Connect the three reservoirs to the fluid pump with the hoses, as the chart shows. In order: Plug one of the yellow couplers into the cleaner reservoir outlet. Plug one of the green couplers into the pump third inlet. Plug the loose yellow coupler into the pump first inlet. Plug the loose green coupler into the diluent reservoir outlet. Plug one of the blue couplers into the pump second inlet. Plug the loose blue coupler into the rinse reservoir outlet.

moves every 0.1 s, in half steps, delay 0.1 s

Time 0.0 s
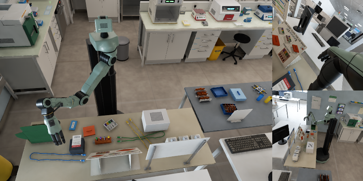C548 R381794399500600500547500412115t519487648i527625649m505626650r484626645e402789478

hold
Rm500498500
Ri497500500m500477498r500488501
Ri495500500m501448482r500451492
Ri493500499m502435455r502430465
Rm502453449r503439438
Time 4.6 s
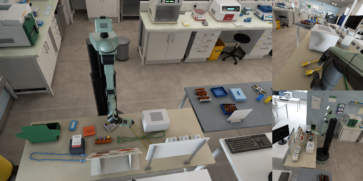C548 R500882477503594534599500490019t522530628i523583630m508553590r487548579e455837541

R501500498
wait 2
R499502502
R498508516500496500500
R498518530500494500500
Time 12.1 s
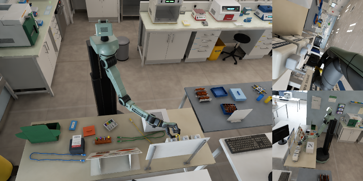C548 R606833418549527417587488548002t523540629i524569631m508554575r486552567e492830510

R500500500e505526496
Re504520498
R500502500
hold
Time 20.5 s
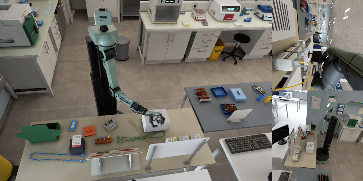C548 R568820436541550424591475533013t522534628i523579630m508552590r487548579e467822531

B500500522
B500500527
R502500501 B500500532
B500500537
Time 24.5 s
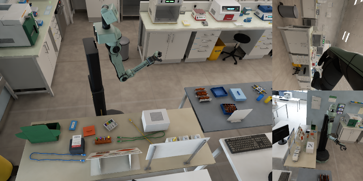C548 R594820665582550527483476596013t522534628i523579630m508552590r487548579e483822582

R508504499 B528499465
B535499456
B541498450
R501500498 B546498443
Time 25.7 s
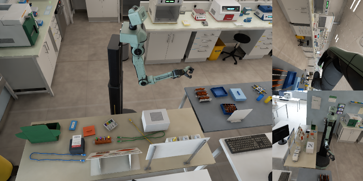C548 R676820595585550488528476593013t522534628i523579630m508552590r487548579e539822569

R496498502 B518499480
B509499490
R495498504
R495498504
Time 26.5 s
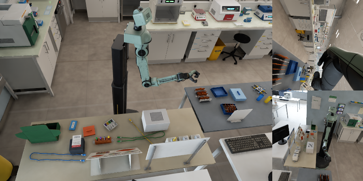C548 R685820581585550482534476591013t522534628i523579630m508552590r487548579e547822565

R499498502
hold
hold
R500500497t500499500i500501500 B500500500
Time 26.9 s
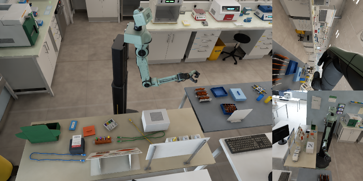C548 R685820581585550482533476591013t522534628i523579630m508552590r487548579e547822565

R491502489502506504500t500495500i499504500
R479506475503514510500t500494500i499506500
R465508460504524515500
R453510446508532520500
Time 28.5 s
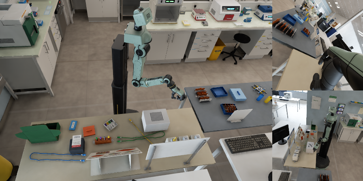C548 R620835517503598479593489465022t522528628i522585630m508552590r487548579e521824568

R385512420525578496500
R387512424522576494500
R388514426519574491500
R389516428515576489500
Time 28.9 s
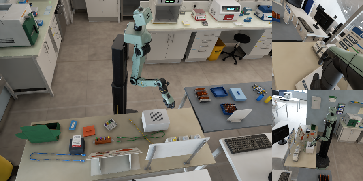C548 R594838501502600499558498418022t522528628i522585630m508552590r487548579e517823574

R385518430514578488500
R384518431511578488500
R386518432509580487500
R389520435505580486500
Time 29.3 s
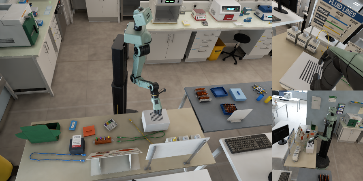C548 R570841486516599507503506400022t522528628i522585630m508552590r487548579e519823579

R390522438502582487500
R390524440501582488500
R395524444497582490500
R400528450495582494500
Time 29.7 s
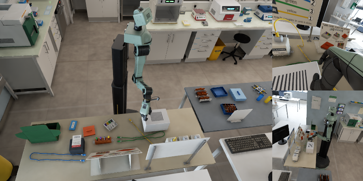C548 R546846472530595497446514417022t522528628i522585630m508552590r487548579e523823578

R407532455494582495500
R412536458491582499500
R418540460490582503500
R424544465494582505500
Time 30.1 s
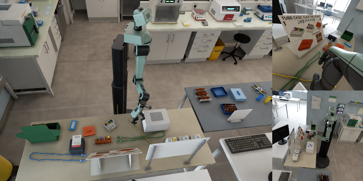C548 R524853461526593474408515463022t522528628i522585630m508552590r487548579e525824571

R432546468494580508500
R438548473496578512500
R446546476499574512500
R452542478500568510500
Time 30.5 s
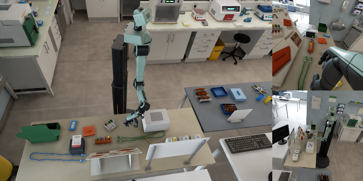C548 R508863454501592461403510522022t522528628i522585630m508552590r487548579e527824557

R456540478503560510500
R460538481504552508500
R465534484503546507500
R471530486504540505500
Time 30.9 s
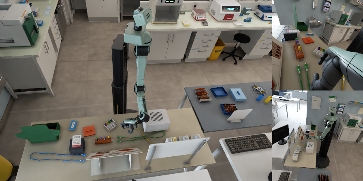C548 R497872449478592467423504564022t522528628i522585630m508552590r487548579e528820537

R478528489505532504500
R481528492503524502500
R489528495502514501500
R497526498
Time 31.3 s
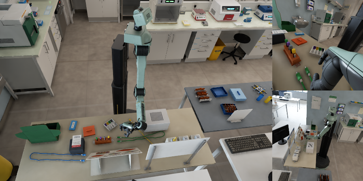C548 R491879447467591477442500581022t522528628i522585630m508552590r487548579e527814523

R500518500
hold
hold
hold
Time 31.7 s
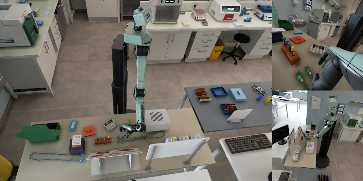C548 R490883447466591478444500583022t522528628i522585630m508552590r487548579e527813520

hold
R484508491
R468516482497502500500
R460522476
R462528477
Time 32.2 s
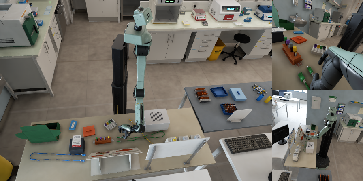C548 R486885445466591477444500583022t522528628i522585630m508552590r487548579e526812518

R475532487
R491534496500500500500t500501500i500498500
R498528499t500505500i501495500
R502520501
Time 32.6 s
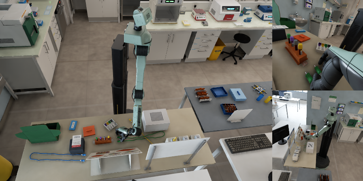C548 R481892442466591477444500583022t522528628i522585630m508552590r487548579e524807510

R502512501i500495500
Ri500495500
R496508502i501495500
Rt500499500i501495500
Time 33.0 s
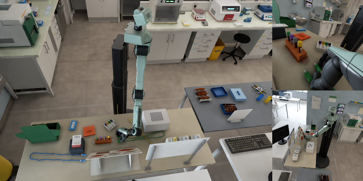C548 R481894441466591476444501583015t522531628i523579631m508552590r487548579e524807509

Rt500498500i501495500
Ri500495500
Ri500495500
Ri500495500
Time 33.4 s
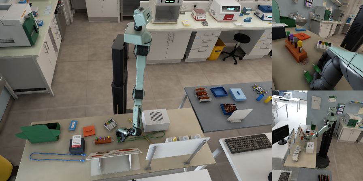C548 R481894442467591476444502583013t522530628i524573630m508552590r487548579e524807510

Ri501495500
Ri501495500
Ri501495500
Rt500501501i500499500
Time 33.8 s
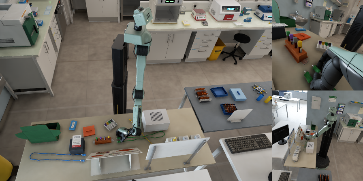C548 R481894442467591476444502583011t522530628i525567631m508552590r487548579e524807510

Rt500504500i500498499m500500498r500500499
Rt500506499i500496497m500499496r500500496
Rt501507498i501494497
Rm500500496r500500496
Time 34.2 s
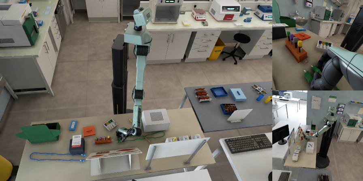C548 R481894441467591476444502583007t522532628i525565630m508552588r487548578e524807510

Rt500505499i501494498m500500496r500500497
Rm500500496r500500497
R498506503t500504498i501493497m500500496r500500497
Rt500505498i502492497m500500496r500501497
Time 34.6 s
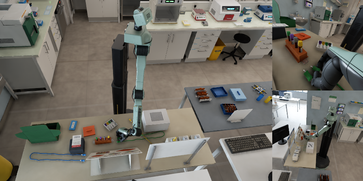C548 R481894441466591476444501583004t523536629i525565631m508552583r487548573e524807509

hold
R498496503t500510496i502487493m500501498r500501498
R498480503t501516492i503480488m500501498r500501498
R499462502500498500500t502518491i503478486m500501498
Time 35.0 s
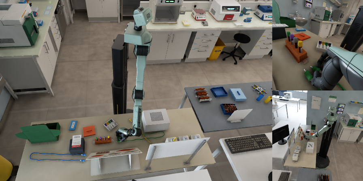C548 R481893441466591476444501583003t523537629i527566632m508552579r487549570e524807509

R504448501496492502500t502514494i501483490m500501498r500501498
R509450504493484503500t503515493i503481488m500501498r500501498
R511460508490476503500t503517491i504480486r499502499
R515470511488470503500t504518491i504479486
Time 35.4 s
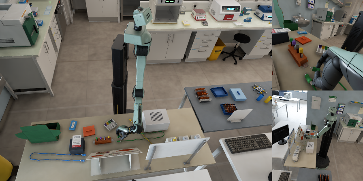C548 R482884441468590472439503579003t520538629i525565632m508554576r487551568e524812519

R517472514486468502500
R520468520484468498500
R523462526484470496500
R527458532485470494500
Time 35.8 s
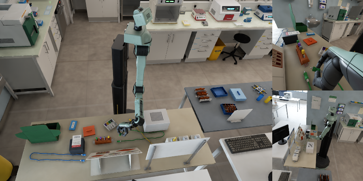C548 R486877444476587456423510563002t520538629i525564632m508554576r486552568e526820538

R529452538485470489500
R530450541487468488500
R528450540487468488500
R528452540486468485500
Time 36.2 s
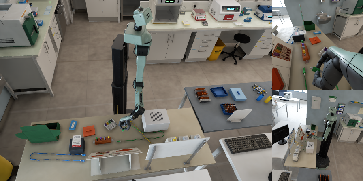C548 R493866451494582444412521542002t520538629i525564632m508554576r486552568e526824559

R526452539487468483500
R521456535489470485500
R518462530492474487500
R517468524494478488500t504516492i504481487
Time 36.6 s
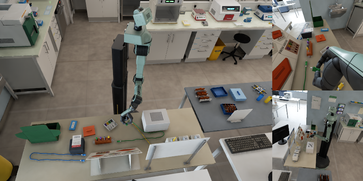C548 R500855459517576438408535517002t520538629i525564632m508554576r486552568e526823576

R513476517497484490500t503512494i503485490m500501499r500500499
R507486510497490493500t502508496i502488493
R504492505
R500498503500498500500
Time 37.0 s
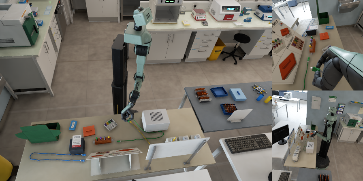C548 R503850463530572438409542504003t520538629i525565632m508555575r486552567e528823582

Rm500499501
hold
hold
hold
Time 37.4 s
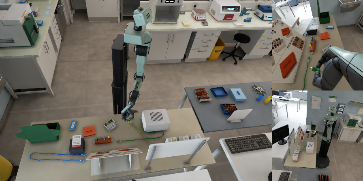C548 R503849463531572438409542504003t520537629i525565633m508554575r486552567e528823582

hold
hold
hold
hold
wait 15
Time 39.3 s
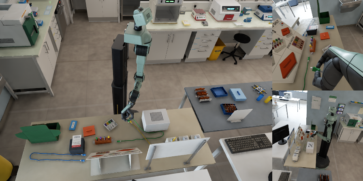C548 R503850463531572438409542504003t520537629i525565633m508554576r486552567e528823582

hold
hold
hold
hold
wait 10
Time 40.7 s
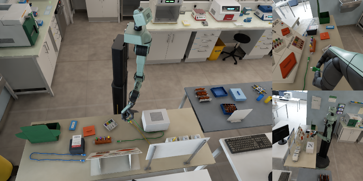C548 R503850463531572438409542504003t520537629i525565633m508554576r486552567e528823582

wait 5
R502500501
R504500501 B499500499
R506500499 B498500497
R506500499 B497500496
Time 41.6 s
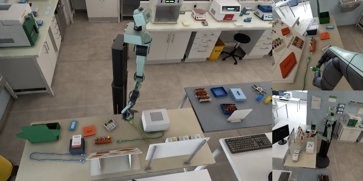C548 R504850463531572438409542504003t520538629i525565633m508554576r486552567e528823583

R508500499500498500500t502507497i503487492 B496500495
R514500498 B495500494
R518500498500498500500 B495500493
R521500498 B494500492
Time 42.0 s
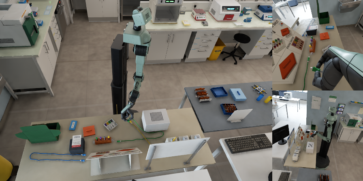C548 R503850463530572438409542504003t520537629i525565633m508554576r486552567e526823583

R524500498501496498500 B493500490
R525498496 B492500489
R528498495500496500500 B491500489
R534500495500494500500 B491500488
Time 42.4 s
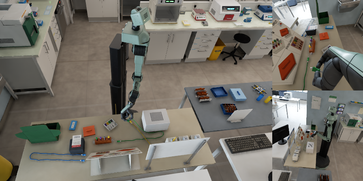C548 R502850463530573438409542506003t521537629i525564632m508554576r486552567e522823583

R537500497498494499500 B490500487
R540500496498494499500 B489500486
R541500495501494498500 B488500485
R542500493501494498500 B488500484
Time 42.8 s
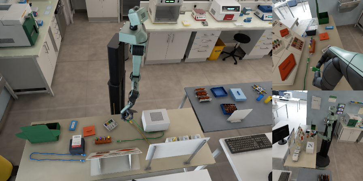C548 R502850463530572437409542505003t521537629i525564632m508554576r486552567e517823583

R544500494500494500500t501508496i503487492 B487500483
R549500493500494500500i503488492 B487500482
R551500495500492500500 B486500481
R552500493501492498500 B486500481
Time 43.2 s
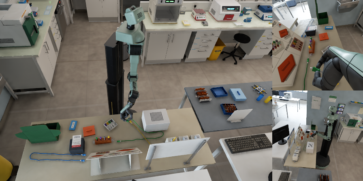C548 R501850463529572437409542506003t520537629i525564632m508554576r486552567e510823583

R555500493501492498500i503487492 B485500481
R557500492500492500500t501509495i503486491r500500501 B485500480
R557500492498490499500t501510495 B484500479
R557500492500490497500t502508496i503487492 B484500479
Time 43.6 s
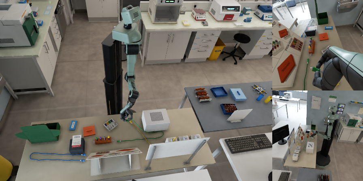C548 R500850463528573437409541507003t520537629i525564632m508554576r486552567e502823581

R559498493501492498500t502510495i503486491 B484500479
R562498493500490500500t502512494i503484489 B484500478
R563500491500490500500t502513494i504483489 B483500478
R562500493501490498500t502512494i503484490 B483500478
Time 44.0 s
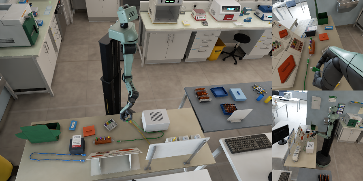C548 R500849462528572437409542507003t520537629i525564632m508554576r486552568e495823580

R562500493501490498500t502511495i502486491r500500499 B483500478
R563500491501490498500t502512494i503484490 B483501477
R565500492501490498500t503513493i503484489 B483501477
R565498492498490499500t503512494i503485490 B483500479
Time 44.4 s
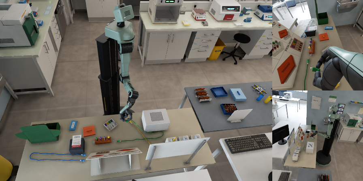C548 R499850462528573437409542507003t519537629i526564632m508554576r486552567e488824578

R567500492500490500500t502511495i502486491 B483500480
R565500492501490498500t502509496i503487492m500501499 B483501478
R560498492501490498500t502510495i503486491 B483501478
R560500492501490498500t503511494 B484500480
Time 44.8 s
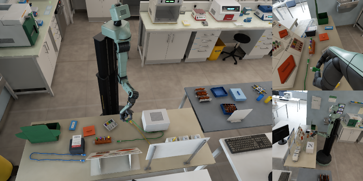C548 R499849462528572437409542507003t520537629i525564632m508554575r486552567e482824575

R564500494500490500500t502508496i502488493 B484500481
R564500494500490500500m500499501 B484500479
R559500493500492497500 B485501479
R555500493501492498500t502509495i500488492 B486501480
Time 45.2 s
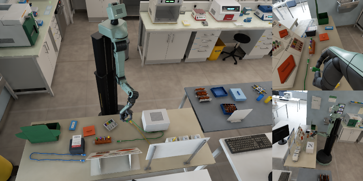C548 R499850462529573437409541506003t520537629i528564632m508555575r486552567e478824574

R555500495500490500500t502508496i499489493 B486500483
R558498495500490500500 B486500484
R555500495501492498500 B486500483
R550500496501492498500 B487500483
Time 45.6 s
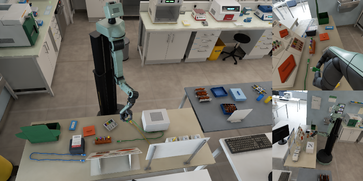C548 R500850462529572437409542506003t520537629i525564632m508554576r486552567e475823572

R545500496500492500500 B488500484
R545498496500492500500 B488500484
R545500496500494500500 B489500485
R542500496500494500500 B490500487
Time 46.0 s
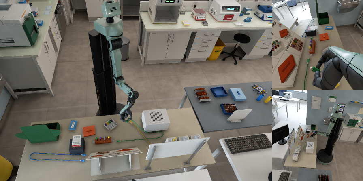C548 R500850462529573438409542506003t520537629i525564632m508554576r486552567e472823572

R541500498501492498500 B491500488
R538498498501494498500 B491500489
R536498499498494499500 B492500490
R530500499 B493500491
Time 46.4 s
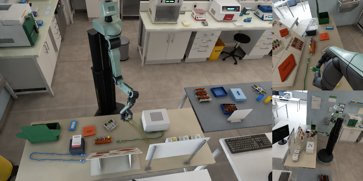C548 R501850462530573438409542505003t520537629i525564632m508554576r486552567e471822571

R527500500500496500500 B494500492
R526500499501496498500 B494500493
R523500499501496498500 B495500494
R517500500500496500500 B496500495
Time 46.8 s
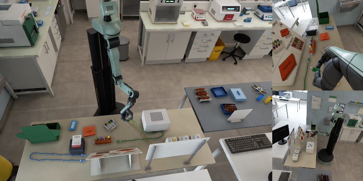C548 R501850463530572438409542505003t520537629i525564632m508554576r486552567e470822571

R514500501 B497500496
R513500502500498500500
R510500503 B499500499
R509500501500498500500
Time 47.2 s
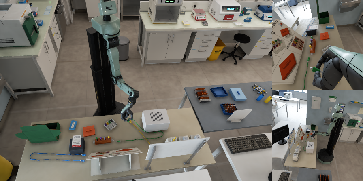C548 R502849463531572438409542504003t520537629i525564632m508554576r486552567e470821571

hold
R502500501
hold
hold
R500514500502496504500
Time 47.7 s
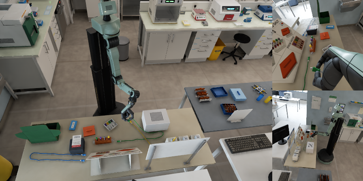C548 R503850464531572438409542503003t520537629i525564632m508554576r486552567e470821571

R498530499506490509500
R498544496507484515500
R496556495509480519500
R498562496509480521500t502509495i502488493r500500501
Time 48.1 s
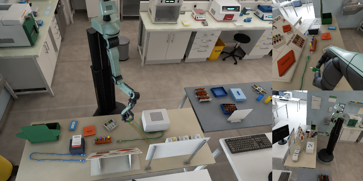C548 R503856463531576443407536498003t520537629i525564632m508554576r486552567e470821571

R498562496508480523500t503511494i503486491
R498562496508480523500t503513493i503484490
R498560496506480522500t503515492i504483489
R500558497506480522500t503517491i504481487
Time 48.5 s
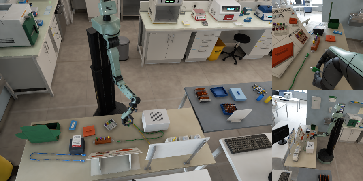C548 R502870463525585453403520485003t520537629i525564632m508554576r486552568e471821570

R500556497506482522500t503519490i504480486
R500554497503484520500
R498550499503486517500
R500546500502492511500
